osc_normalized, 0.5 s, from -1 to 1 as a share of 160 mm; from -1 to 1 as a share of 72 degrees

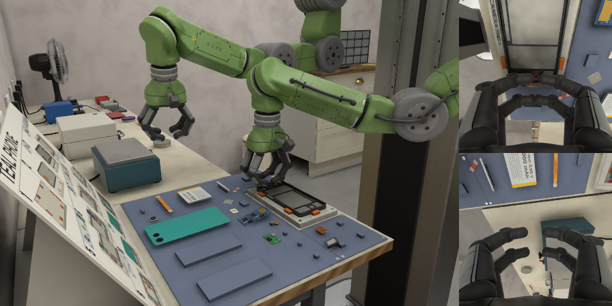R 540 -225 132, -2 -21 -98, 100 -8 0, 20, tips 18 -18 131, 18 18 131, -18 18 131, -18 -18 131. L 352 -74 19, -1 -6 -100, 100 1 -1, 6, tips 18 12 131, 18 -11 132, -18 -7 130, -18 6 130. Base. Camera 788 562 359, -45 -84 -32, -88 48 -4

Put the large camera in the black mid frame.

[0.000, 0.000, 0.000, 0.000, 0.000, 0.000, 0.69, 0.000, 0.000, 0.000, 0.000, 0.000, 0.000, 0.000, 0.000, 0.000, 0.000, 0.000, 0.000, 0.000, 0.000, 0.000, 0.000, 0.000, 0.000, 0.70, 0.000, 0.037, 0.003, 0.000, -0.041, -0.005, 0.000, -0.061, 0.006, 0.000, 0.065, 0.004, 0.000, 0.000, 0.000]
